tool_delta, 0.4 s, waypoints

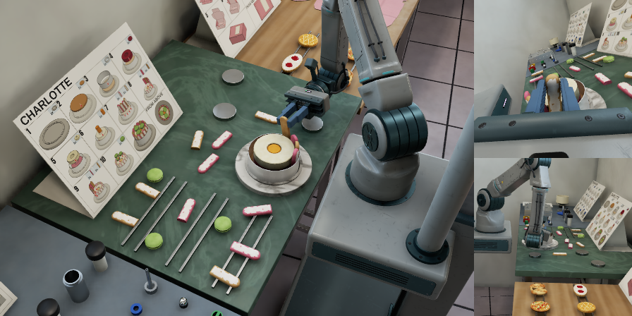R 120 952 998, -63 0 -78, -75 25 61, 22. Base. Camera 1065, 0 74 67, 100 1 0

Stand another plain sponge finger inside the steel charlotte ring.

R478504499499500500499 B500500500
